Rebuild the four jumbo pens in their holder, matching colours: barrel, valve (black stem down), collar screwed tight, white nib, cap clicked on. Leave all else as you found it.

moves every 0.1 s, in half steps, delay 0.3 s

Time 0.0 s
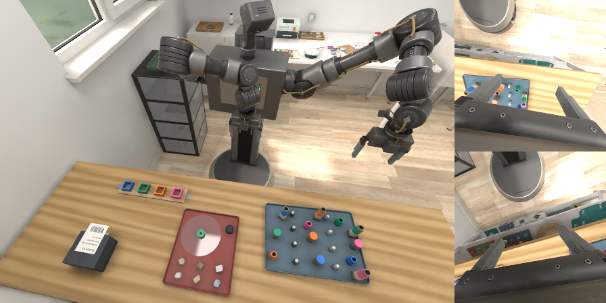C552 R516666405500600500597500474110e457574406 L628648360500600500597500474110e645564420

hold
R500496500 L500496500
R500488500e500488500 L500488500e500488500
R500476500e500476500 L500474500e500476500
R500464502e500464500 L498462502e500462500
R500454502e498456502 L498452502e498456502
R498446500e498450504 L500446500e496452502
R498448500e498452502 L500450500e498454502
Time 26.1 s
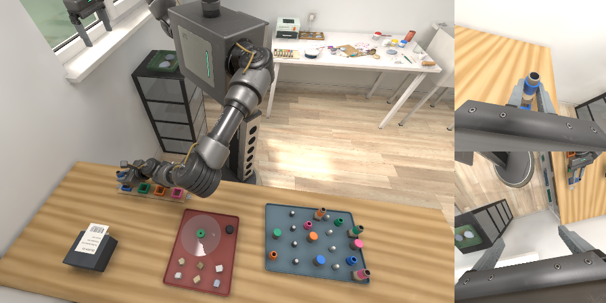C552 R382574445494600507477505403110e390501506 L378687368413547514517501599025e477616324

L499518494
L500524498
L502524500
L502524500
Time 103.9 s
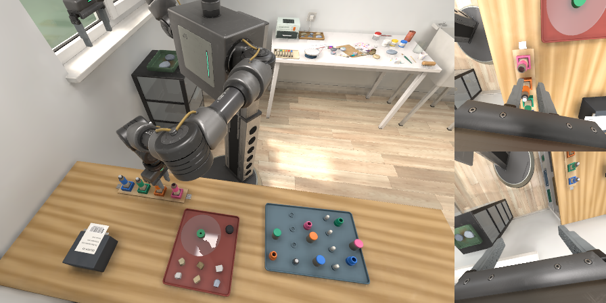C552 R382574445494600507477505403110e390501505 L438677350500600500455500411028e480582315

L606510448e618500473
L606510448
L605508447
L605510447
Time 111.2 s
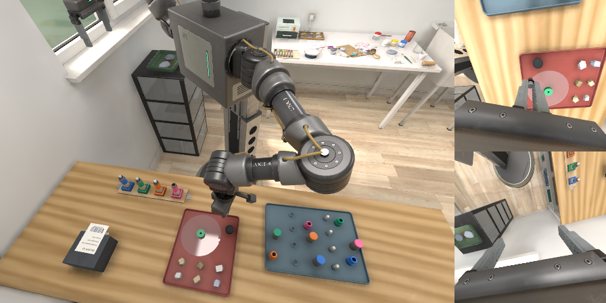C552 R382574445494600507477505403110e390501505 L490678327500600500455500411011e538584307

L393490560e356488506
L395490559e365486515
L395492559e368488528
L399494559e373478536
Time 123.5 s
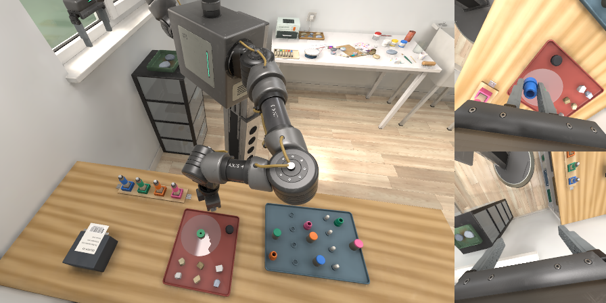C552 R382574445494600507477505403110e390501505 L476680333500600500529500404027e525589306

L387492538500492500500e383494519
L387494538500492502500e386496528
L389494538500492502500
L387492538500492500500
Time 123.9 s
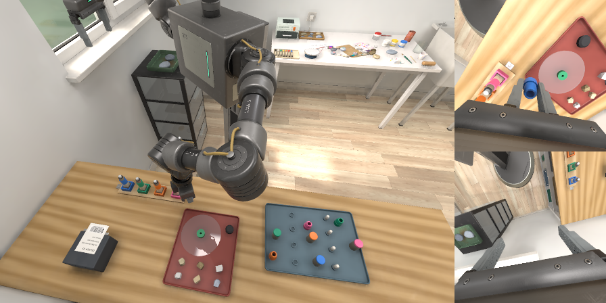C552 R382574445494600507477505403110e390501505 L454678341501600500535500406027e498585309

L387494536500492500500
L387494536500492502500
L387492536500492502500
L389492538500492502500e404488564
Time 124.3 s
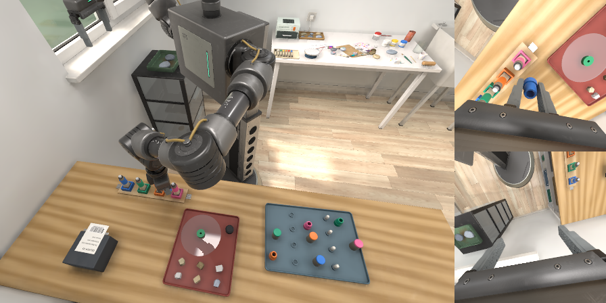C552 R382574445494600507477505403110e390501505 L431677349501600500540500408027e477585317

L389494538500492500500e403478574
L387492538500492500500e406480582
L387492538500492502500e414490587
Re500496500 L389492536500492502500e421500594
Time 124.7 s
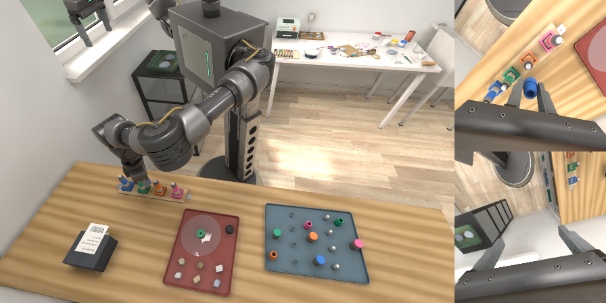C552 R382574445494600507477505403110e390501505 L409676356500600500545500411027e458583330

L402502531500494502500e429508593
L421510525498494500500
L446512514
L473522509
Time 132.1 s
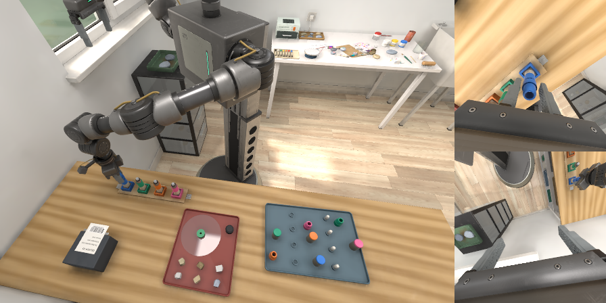C552 R382574445494600507477505403110e390500505 L380687366500600500438500579037e436596362

L502500500500382500500e498498500
L502500500500382500500e496492500
L502500500500382500500
L500500500500384500500e500500502
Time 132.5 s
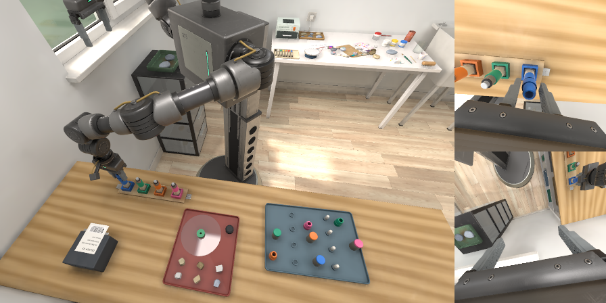C552 R382574445494600507477505403110e390501506 L380687366500600500401500511037e437596361

L500500500502384500500e498500500
L500498500500384500500e498496502
L502500500500396500500
L500500500500424500500e498498502
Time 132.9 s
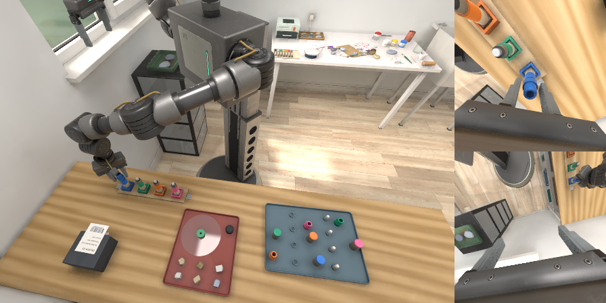C552 R382574445494600507477505403110e390501505 L380687366500600500423500436037e436596361

L500500500500454500500
L500498500500480500500
hold
hold
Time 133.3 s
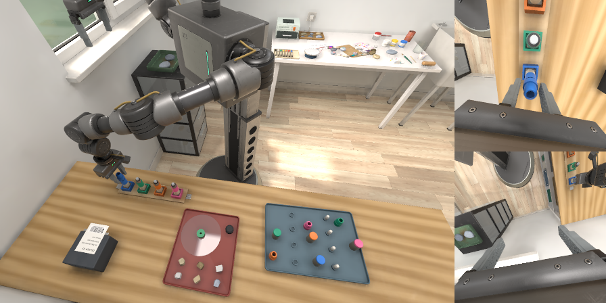C552 R382574445494600507477505403110e390501505 L380687366500600500476500403037e436596362

L500500500500500500463
hold
hold
hold
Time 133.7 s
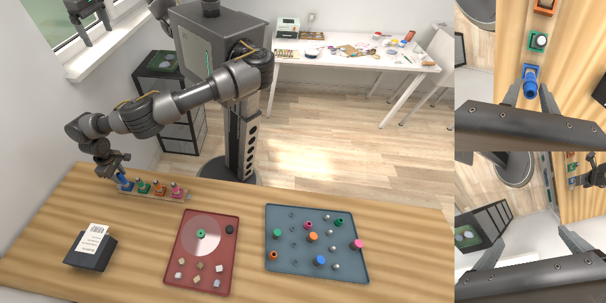C552 R382574445494600507477505403110e390501505 L380687366500600500482500402037e436596361

hold
hold
L500500500500524500500
L500500500500566500500
L500500500500602500500
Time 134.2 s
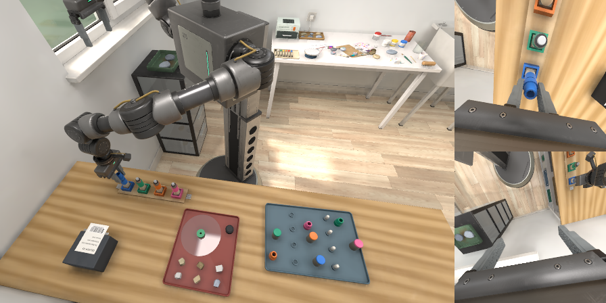C552 R382574445494600507477505403110e390501505 L380687366500600500482500402027e436596362

L500500500500616500500e498472500
L500500500500616500500
L500500500500614500500
L500500500500614500500
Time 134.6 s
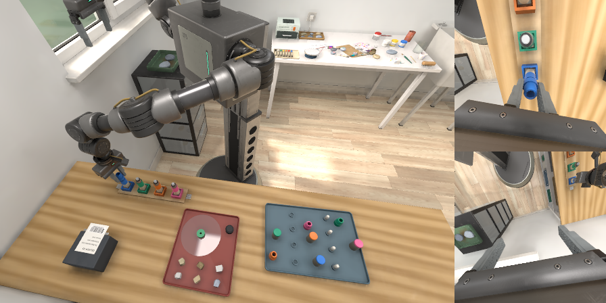C552 R382574445494600506477505403110e390501505 L380687366500600500438500422027e436593361

L500500500500616500500e498490504
L500500500500616500500e500502502
L500502500500614502500e500502496
L500500498500616502500e498498496
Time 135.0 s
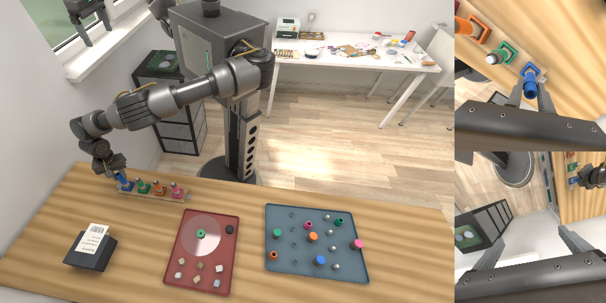C552 R382574445494600507477505403110e390501505 L380687366500600501401500489027e435588362

L500500498500616502500e498500496
L498500498500614500500
L498500500500614500500e500502504
L498500500498616502500e500504498
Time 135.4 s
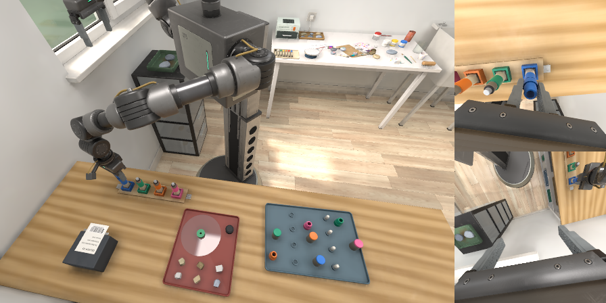C552 R382574445494600506477505403110e390501505 L380687366500600501423500564027e435589362

L500502500500616502500e503504494
L500500500500616502500e503498494
L500500500500614500500e500502500
L500500500500616500500e498502500
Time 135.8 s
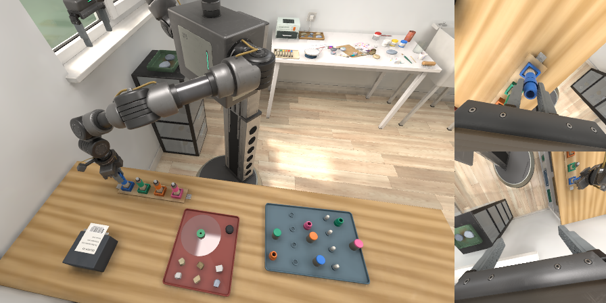C552 R382574445494600506477505403110e390501505 L380687366500600500492500600027e435589362

L498500500502616500500e500500500
L498500500502616500500e502500500
L498500500500616502500
L500500500500616502500e498488498
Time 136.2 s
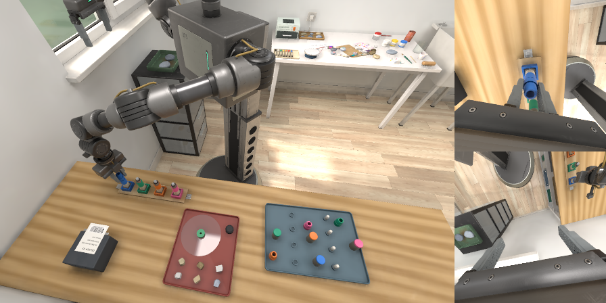C552 R382574445494600507477505403110e390501505 L380687366500600500565500576027e435589362

L500500500500616502500
L500500502500592500500
L500500502500550500500
hold
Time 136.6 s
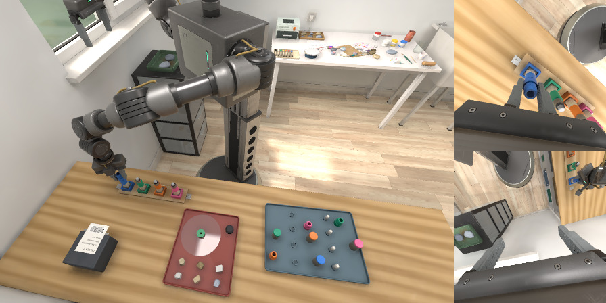C552 R382574445494600507477505403110e390501505 L380687366500600500600500506027e435587362

L498500500
hold
hold
L500500500500500500510
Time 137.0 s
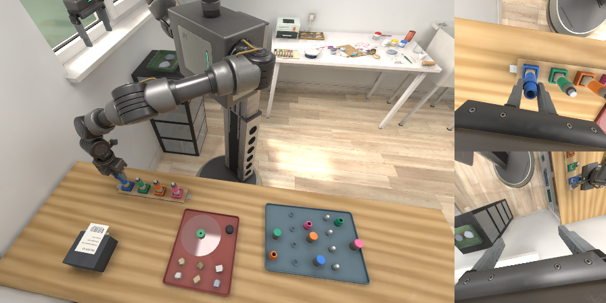C552 R382574445494600507477505403110e390501505 L380687366500600500597500474027e434585363

hold
hold
hold
L500500500500492502500
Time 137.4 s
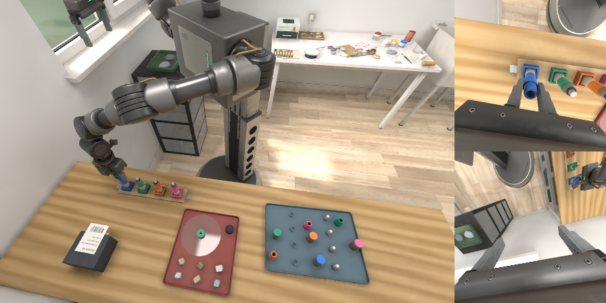C552 R382574445494600507477505403110e390501506 L380687366501600500597499474036e434586364

L500500500500456502500
L500500500500418500500
L500500500500394500500
L500500498500390500500
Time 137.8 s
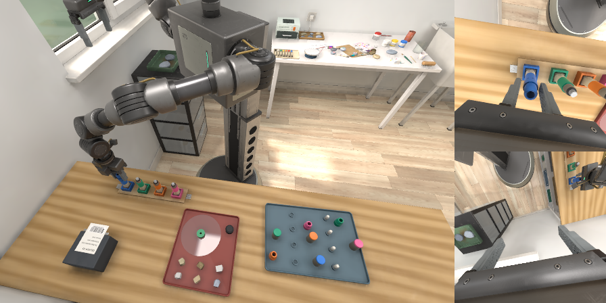C552 R382574445494600507477505403110e390501506 L380687366500600500598500479037e435586363

L502500498500390500500
L500500500500388500500
L500500502500388500500
L500500500500388500500
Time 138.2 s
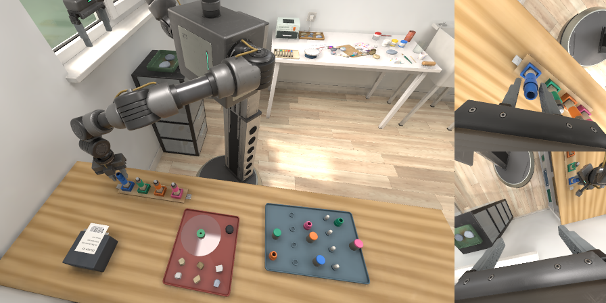C552 R382574445494600506477505403110e390501506 L380687366500600500588500547037e436591362

L500500500500390500500
L500500500500390500500
L502500500500390500500e498504500
L502500498500390500500
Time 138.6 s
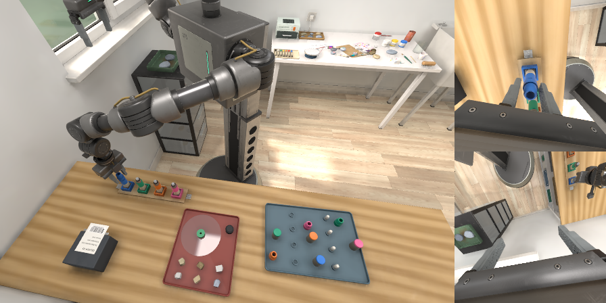C552 R382574445494600506477505403110e390501506 L380687366500600500530500596037e436596362

L500498500500390500500e498496500
L500500500500388500500e496498502
L500498502500388500500e496494502
L500500500500388500500
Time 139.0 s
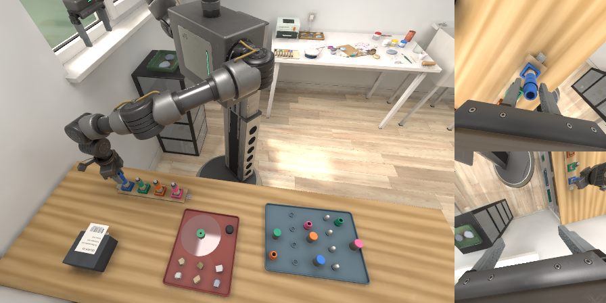C552 R382574445494600507477505403110e390501505 L380687366500600500456500590037e437597361

L500500500500390500500e498502502
L502502498500388500500e498500498
L500500500500388500500e498496500
L500498500500388500500
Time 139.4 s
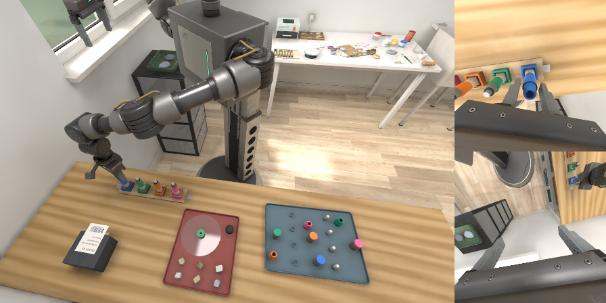C552 R382574445494600506477505403110e389501505 L380687366500600500406500534037e436597362

L500498500500390500500e498502502
L502500500500390500500e500496498
L502500500500390500500e496496500
L502500500500392500500e498500500
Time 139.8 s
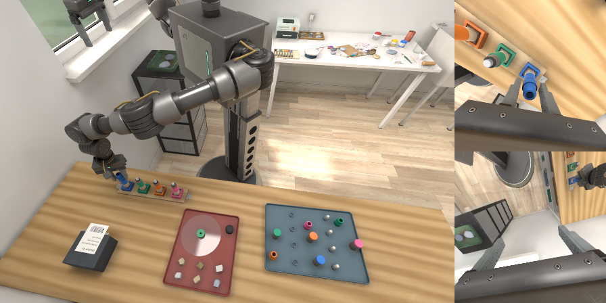C552 R382574445494600507477505403110e390501505 L380687366500600500409500458037e436597362

L500500500500414500500
L500500500500440500500e498498502
L500500500500468500500
hold
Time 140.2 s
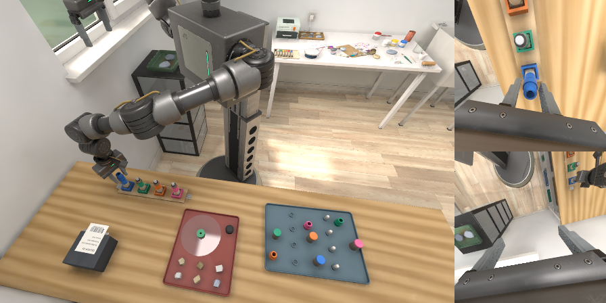C552 R382574445494600507477505403110e390501505 L380687366500600500461500408037e436597362

hold
L500498500502502500463
hold
L500500500500500500500
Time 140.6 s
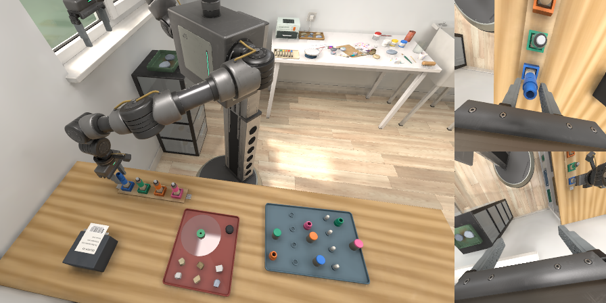C552 R382574445494600507477505403110e390501505 L380687366500600500480500402037e436596362

hold
L502500500500508500500
L500500500500544500500
L500500500500586500500
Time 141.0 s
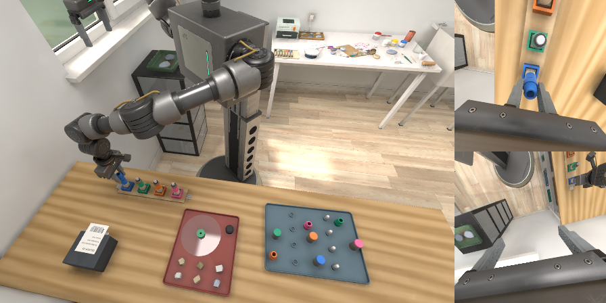C552 R382574445494600507477505403110e390501505 L380687366500600500480500402027e436596362

L500500500500610500500
L500500500500614500500
L500500500500614500500
L500500500500616500500
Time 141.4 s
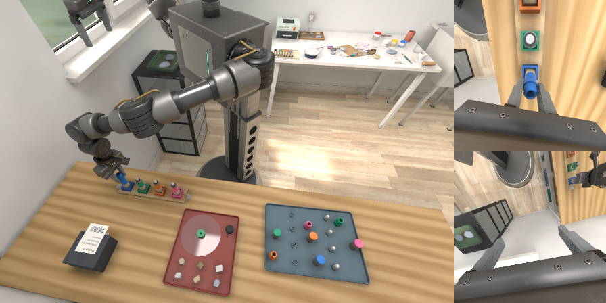C552 R382574445494600507477505403110e390501505 L380687366500600500444500417027e436594362

L500500500500616500500
L500500500500616500500e498488504
L500500500500616502500e498496496
L500502500500614502500e503502494
